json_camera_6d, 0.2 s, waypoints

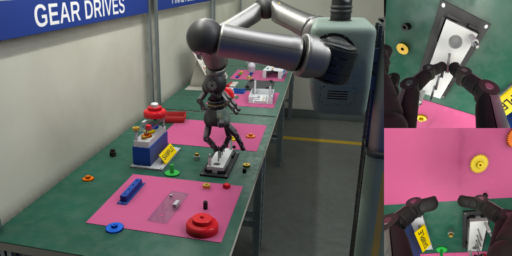R 88 -68 1836, 1 95 32, 96 8 -26, 26, tips 0 -23 129, 23 103 129, 0 21 130, -23 103 129. L 94 68 1558, 7 94 33, -100 8 -2, 2, tips 0 10 145, 23 -83 142, 0 -9 147, -23 -83 143. Base. Camera 642, -1 -95 -32
{"right": {"position": [0.088, -0.068, 1.836], "rotation": [0.270, -0.314, 0.910, 0.963, 0.076, -0.260], "gripper": 0.026, "thumb": [0.000, -0.023, 0.129], "index": [0.023, 0.103, 0.129], "middle": [0.000, 0.021, 0.130], "ring": [-0.023, 0.103, 0.129]}, "left": {"position": [0.094, 0.068, 1.558], "rotation": [0.044, 0.326, -0.944, -0.997, 0.079, -0.019], "gripper": 0.002, "thumb": [0.000, 0.010, 0.145], "index": [0.023, -0.083, 0.142], "middle": [0.000, -0.009, 0.147], "ring": [-0.023, -0.083, 0.143]}, "base": [0.000, 0.000, 0.000]}

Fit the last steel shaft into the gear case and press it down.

{"right": {"position": [0.088, -0.067, 1.836], "rotation": [0.270, -0.315, 0.910, 0.963, 0.076, -0.260], "gripper": 0.025, "thumb": [0.000, -0.022, 0.129], "index": [0.023, 0.102, 0.128], "middle": [0.000, 0.021, 0.130], "ring": [-0.023, 0.103, 0.129]}, "left": {"position": [0.094, 0.068, 1.558], "rotation": [0.043, 0.326, -0.944, -0.997, 0.079, -0.019], "gripper": 0.003, "thumb": [0.000, 0.011, 0.145], "index": [0.023, -0.083, 0.143], "middle": [0.000, -0.009, 0.147], "ring": [-0.023, -0.082, 0.143]}, "base": [0.000, 0.000, 0.000]}
